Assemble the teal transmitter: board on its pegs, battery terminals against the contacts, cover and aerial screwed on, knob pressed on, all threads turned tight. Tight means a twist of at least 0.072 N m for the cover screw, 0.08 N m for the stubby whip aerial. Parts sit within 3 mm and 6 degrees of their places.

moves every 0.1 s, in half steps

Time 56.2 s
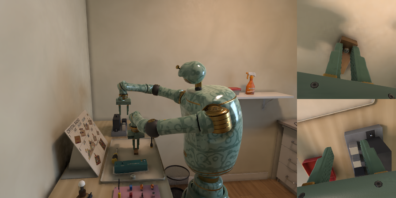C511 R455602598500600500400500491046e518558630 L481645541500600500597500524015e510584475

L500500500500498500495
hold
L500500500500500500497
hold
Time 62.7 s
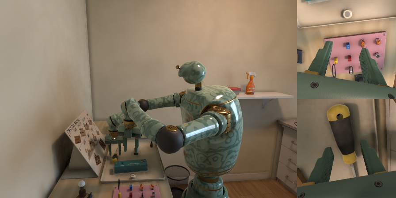C511 R451644517500600500400500491046e492579575 L482607458500600500597500476046e522565399

R500534500
R500518500
hold
hold
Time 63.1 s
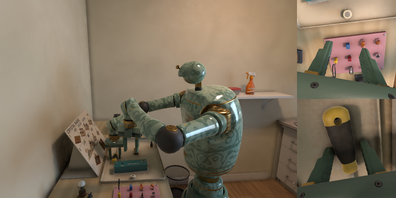C511 R451649517500600500400500491046e493582574 L482607458500600500597500476046e522565399

R502498501500502500493
hold
R503498500500500500493
hold
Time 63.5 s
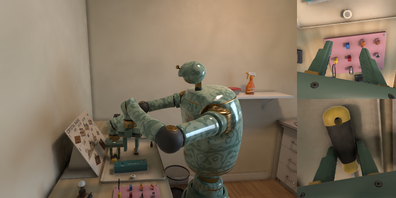C511 R451649517500600500400500492033e493582574 L482607458500600500597500476046e522565399

R500498500500500500493
hold
hold
hold
R506476499497500500493 L502478524518500496500
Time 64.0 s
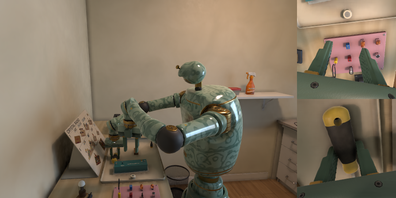C511 R451649517500600500400501492031e493582574 L482607458500600500597500476046e522565399

R512454497494502501504 L503454550536500492500e498510503
R526434492488506503500e498462543 L503434570551500488500
R542424487479512504500 L504422582561500485500
R555420483472514504500 L503414587565500483500
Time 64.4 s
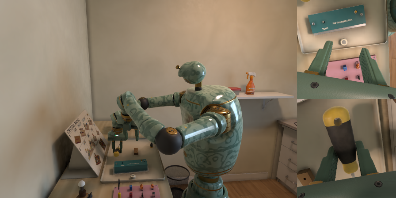C511 R456636515497600491400497497031e492575583 L482594472508594534597501476046e521567401

R559422484468514503500 L505414584563500482500
R560422483466514502500 L504424572555500486500
R562422481466514502500 L502440554544500491500
R562420481466514502500 L502466531526500495500
